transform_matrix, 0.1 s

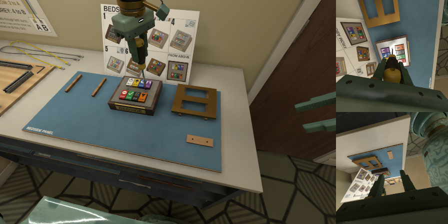R 398 -236 221, 0 71 -71, -100 -1 -1, 44. L 562 193 215, 2 1 -100, -91 42 -1, 33. Base. Head 12 52. Camera 157 15 473, 60 13 -79, 21 -98 0
right matrix: 0.013 -1.000 0.004 0.398 -0.707 -0.006 0.707 -0.236 -0.707 -0.012 -0.707 0.221; gripper: 0.044
left matrix: -0.415 -0.910 0.018 0.562 -0.910 0.415 0.014 0.193 -0.020 -0.010 -1.000 0.215; gripper: 0.033
base: 0.000 0.000 0.000
head: 0.208 0.908

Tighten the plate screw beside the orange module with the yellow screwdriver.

left matrix: -0.447 -0.895 0.017 0.562 -0.895 0.447 0.014 0.193 -0.020 -0.009 -1.000 0.207; gripper: 0.020
